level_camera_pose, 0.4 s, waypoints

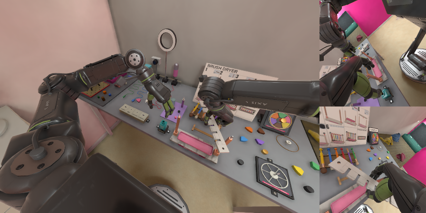R 243 406 291, -9 99 5, 99 9 5, 36, tips 15 21 124, 24 72 125, 6 71 125, -9 40 63, -21 38 55. L -3 356 314, 0 100 0, -85 0 53, 70, tips 15 -4 124, 24 -89 125, 7 -90 125, -10 -40 66, -22 -39 59. Base. Head 29 46. Camera 637, 0 73 69, 100 0 0
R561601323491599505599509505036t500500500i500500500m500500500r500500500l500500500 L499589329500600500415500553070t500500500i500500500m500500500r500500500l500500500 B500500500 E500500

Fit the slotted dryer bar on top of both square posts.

R557598322491600502594508534021t501513497i499495499m500493498 L499589329500600501415500553070i500499500m500499500
